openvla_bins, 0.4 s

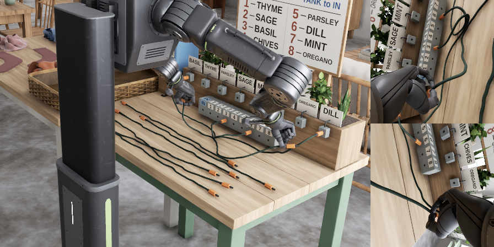R 324 81 1712, 33 93 13, 43 -28 86, 0, tips 13 32 90, 16 46 92, 5 38 52, -8 36 47, -18 35 43. L -9 -74 2043, -21 65 73, -96 -1 -27, 0, tips 15 -32 90, 19 -46 91, 6 -38 52, -9 -36 47, -18 -35 43. Base. Camera 826, 4 -92 -39

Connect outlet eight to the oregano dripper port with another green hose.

128 112 136 120 76 108 0 129 132 124 129 125 124 128 128 128 128 128 128 128 128 128 176 150 82 126 175 159 0 128 128 128 128 128 128 128 128 128 128 128 128 128 128 128 128 128 128
